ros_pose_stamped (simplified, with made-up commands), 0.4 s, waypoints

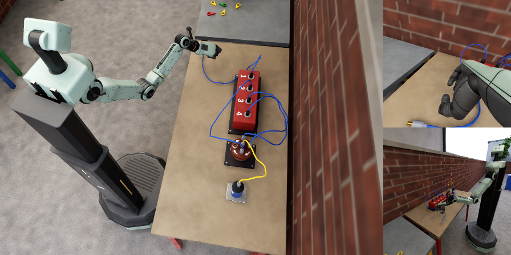R 790 -287 960, 42 0 -91, 21 -97 10, 15, tips 22 32 129, 23 81 130, 8 52 90, -13 48 80. Base. Camera -394 -768 2345, 42 24 -88, 41 -91 -6
pose: {position: {x: 0.7903, y: -0.2875, z: 0.9600}, orientation: {x: 0.970, y: 0.113, z: 0.212, w: 0.026}}
gripper: {position: 0.0152}
thumb: {thumb_x: 0.0219, thumb_y: 0.0322, thumb_z: 0.1290}
index: {index_x: 0.0229, index_y: 0.0807, index_z: 0.1302}
middle: {middle_x: 0.0082, middle_y: 0.0524, middle_z: 0.0897}
ring: {ring_x: -0.0133, ring_y: 0.0485, ring_z: 0.0797}
base: {forward: 0.0000, left: 0.0000, turn_left: 0.000}

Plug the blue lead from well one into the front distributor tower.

pose: {position: {x: 0.7911, y: -0.2305, z: 0.9150}, orientation: {x: 0.967, y: 0.217, z: 0.133, w: -0.014}}
gripper: {position: 0.0155}
thumb: {thumb_x: 0.0220, thumb_y: 0.0324, thumb_z: 0.1290}
index: {index_x: 0.0230, index_y: 0.0808, index_z: 0.1299}
middle: {middle_x: 0.0074, middle_y: 0.0523, middle_z: 0.0895}
ring: {ring_x: -0.0133, ring_y: 0.0483, ring_z: 0.0793}
